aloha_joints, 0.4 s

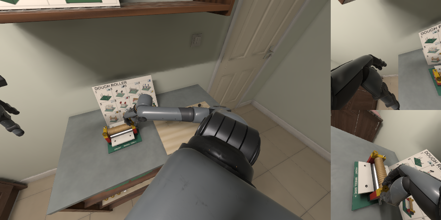R joints 1 56 -21 119 42 -55 17, 516 -270 134, -1 1 -100, 93 38 0, 16, tips 17 32 123, 25 65 125, 6 63 124, -13 41 58. L joints 92 57 -67 92 -107 79 -124, 604 58 431, 0 0 -100, -100 0 0, 96, tips 17 13 122, 29 -106 123, 6 -107 125, -18 -107 121. Torso joints 757. Base. Head -53 47. Camera 99 -64 711, 41 -54 -73, -80 -61 0
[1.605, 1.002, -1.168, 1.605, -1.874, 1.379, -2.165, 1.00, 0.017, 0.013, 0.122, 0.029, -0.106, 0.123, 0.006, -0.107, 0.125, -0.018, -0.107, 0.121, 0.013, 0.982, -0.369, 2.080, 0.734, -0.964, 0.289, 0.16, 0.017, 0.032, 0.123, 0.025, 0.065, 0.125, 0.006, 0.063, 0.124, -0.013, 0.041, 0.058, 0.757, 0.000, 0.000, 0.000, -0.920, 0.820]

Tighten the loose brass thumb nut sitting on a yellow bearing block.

[1.605, 1.002, -1.169, 1.606, -1.875, 1.379, -2.164, 1.00, 0.017, 0.013, 0.122, 0.029, -0.106, 0.123, 0.006, -0.107, 0.125, -0.018, -0.107, 0.121, 0.038, 0.624, -0.442, 2.050, 0.014, -1.452, 1.107, 0.01, 0.019, 0.048, 0.118, 0.024, 0.054, 0.121, 0.006, 0.055, 0.121, -0.013, 0.042, 0.057, 0.757, 0.000, 0.000, 0.000, -0.920, 0.820]
